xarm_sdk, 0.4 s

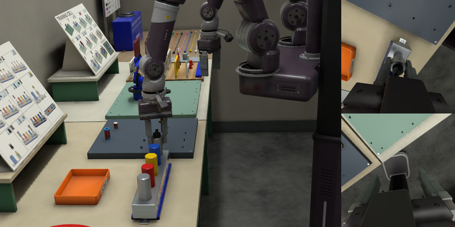R 351 -80 155, 0 0 -100, 0 -100 0, 94. L 285 429 80, 0 0 -100, -79 -62 0, 34. Base. Camera -442 1526 648, 49 -80 -35, -86 -50 -6
right.set_servo_cartesian([351.4, -79.8, 155.3, 179.9, 0.1, 0.0])
right.set_gripper_position(850)
left.set_servo_cartesian([284.7, 428.6, 80.0, 180.0, 0.1, -51.8])
left.set_gripper_position(310)
base.move(0.0, 0.0, 0.0)

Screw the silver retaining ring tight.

right.set_servo_cartesian([351.7, -79.9, 155.1, 179.9, 0.2, 0.0])
left.set_servo_cartesian([284.5, 428.8, 80.8, 179.9, 0.0, -99.9])
left.set_gripper_position(0)
base.move(0.2, 0.0, 0.0)
